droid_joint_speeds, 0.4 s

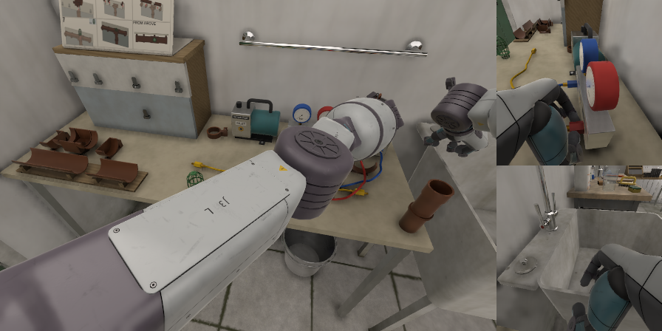R joints 130 42 -123 79 -120 70 -29, 940 -416 129, 49 9 -87, -2 -99 -11, 20, tips 24 30 134, 25 86 136, 9 54 92. L joints 106 -21 -102 11 -126 85 -27, 984 -75 44, 51 1 -86, 21 -97 11, 1, tips 18 -44 130, 27 -75 134, 9 -56 78. Torso joints 415. Base. Head 16 43. Camera 220 23 592, 70 19 -69, 27 -96 0

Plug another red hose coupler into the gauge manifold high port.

[0.02, 0.02, 0.00, 0.04, -0.01, 0.01, 0.02, 0.83, 0.000, 0.000, 0.000, 0.000, 0.000, 0.000, 0.000, 0.000, 0.000, 0.06, 0.30, 0.00, 0.65, 0.00, 0.20, 0.25, 1.00, 0.000, 0.000, 0.000, 0.000, 0.000, 0.000, 0.000, 0.000, 0.000, 0.000, 0.002, 0.000, -0.003, 0.00, 0.00]
